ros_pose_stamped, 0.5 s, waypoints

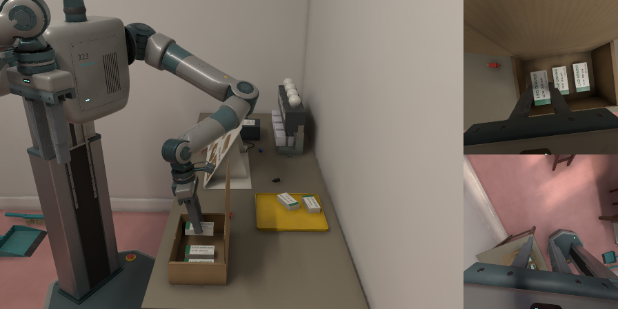R 465 -422 478, 0 0 -100, -100 0 0, 40. L 495 -9 73, 18 11 -98, 50 -86 0, 41. Base. Camera 1137 -848 817, -48 77 -43, 85 53 0
right_pose: {position: {x: 0.4651, y: -0.4222, z: 0.4778}, orientation: {x: -0.708, y: 0.707, z: -0.001, w: 0.000}}
right_gripper: {position: 0.0398}
left_pose: {position: {x: 0.4947, y: -0.0091, z: 0.0731}, orientation: {x: -0.960, y: -0.259, z: -0.099, w: 0.029}}
left_gripper: {position: 0.0409}
base: {forward: 0.0000, left: 0.0000, turn_left: 0.000}

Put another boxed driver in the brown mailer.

right_pose: {position: {x: 0.4650, y: -0.4225, z: 0.4777}, orientation: {x: -0.708, y: 0.706, z: -0.001, w: 0.000}}
left_pose: {position: {x: 0.5000, y: -0.0051, z: 0.0317}, orientation: {x: -0.962, y: -0.254, z: -0.100, w: 0.028}}
left_gripper: {position: 0.0519}
base: {forward: 0.0000, left: 0.0001, turn_left: 0.000}
